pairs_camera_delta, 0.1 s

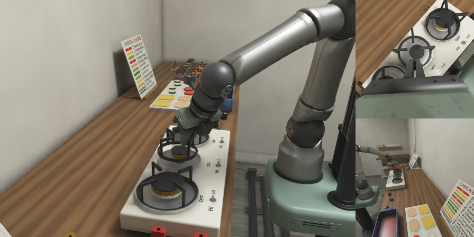R 23 59 833, -29 65 71, 83 -20 52, 6. Base. Camera 518, 1 -93 -38

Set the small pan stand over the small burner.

position x=+3 y=+10 z=+5 rotation rx=+0.1 ry=-0.1 rz=+0.1 grip=-5 | base forward=+0 left=+0 turn_left=+0.0
